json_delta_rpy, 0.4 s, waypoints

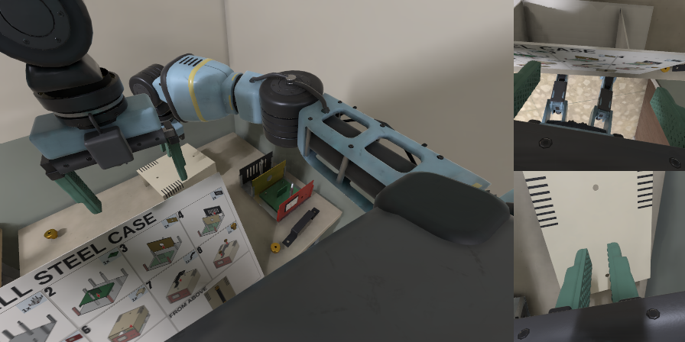R 667 -60 179, 23 9 -97, 89 39 25, 18. L 381 2 335, 0 0 -100, 0 -100 0, 110. Base. Camera 121 -42 566, 61 -36 -70, -51 -86 0

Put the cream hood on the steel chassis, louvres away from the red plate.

{"right": {"position": {"x": -0.9, "y": 0.7, "z": 0.6}, "rotation": {"roll": -0.1, "pitch": 0.0, "yaw": 0.0}}, "left": {"position": {"x": -1.2, "y": 0.6, "z": 0.5}}, "base": {"forward": 71.1, "left": -48.8, "turn_left": -4.2}}
